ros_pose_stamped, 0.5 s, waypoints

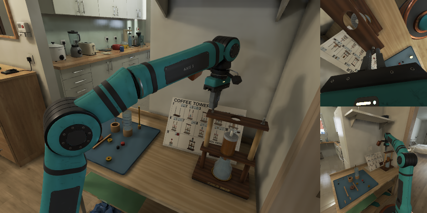R 429 -564 376, 0 0 -100, -64 77 0, 14. Base. Camera -217 -338 676, 90 -1 -44, 1 -100 4
pose: {position: {x: 0.4293, y: -0.5636, z: 0.3758}, orientation: {x: 0.343, y: -0.939, z: 0.001, w: 0.001}}
gripper: {position: 0.0139}
base: {forward: 0.0000, left: 0.0000, turn_left: 0.000}

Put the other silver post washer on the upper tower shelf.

pose: {position: {x: 0.4291, y: -0.5636, z: 0.3633}, orientation: {x: 0.343, y: -0.939, z: 0.000, w: 0.001}}
gripper: {position: 0.0075}
base: {forward: -0.0001, left: 0.0001, turn_left: 0.000}
